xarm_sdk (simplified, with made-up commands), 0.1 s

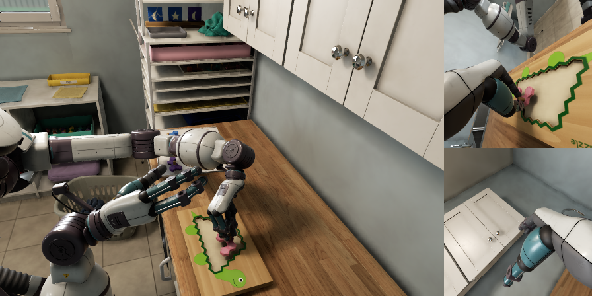R 666 -254 411, 78 60 19, 49 -77 42, 119, tips 21 -14 152, 30 130 154, 6 130 155. L 827 -128 65, 24 -38 -89, 75 65 -7, 0, tips 21 -44 153, 24 -72 155, 9 -56 78. Camera 653 -772 803, 17 83 -53, 98 -17 5
right.set_servo_cartesian([665.7, -254.4, 410.7, 65.1, -62.7, 150.2])
right.set_gripper_position(850)
right.move_thumb(21.3, -13.6, 151.9)
right.move_index(30.0, 129.6, 153.6)
right.move_middle(5.7, 130.3, 154.5)
left.set_servo_cartesian([826.9, -127.8, 65.0, -175.3, 26.3, 133.1])
left.set_gripper_position(0)
left.move_thumb(21.1, -43.8, 152.6)
left.move_index(24.2, -71.6, 154.7)
left.move_middle(8.6, -55.9, 78.4)

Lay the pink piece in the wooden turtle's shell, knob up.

right.set_servo_cartesian([665.8, -254.5, 410.6, 65.1, -62.7, 150.1])
right.move_thumb(21.2, -13.5, 151.9)
right.move_index(30.0, 129.5, 153.6)
left.set_servo_cartesian([827.9, -127.5, 64.6, -175.1, 26.2, 133.7])
left.set_gripper_position(4)
left.move_thumb(22.1, -52.6, 150.5)
left.move_index(25.1, -62.8, 151.8)
left.move_middle(8.6, -55.9, 78.3)
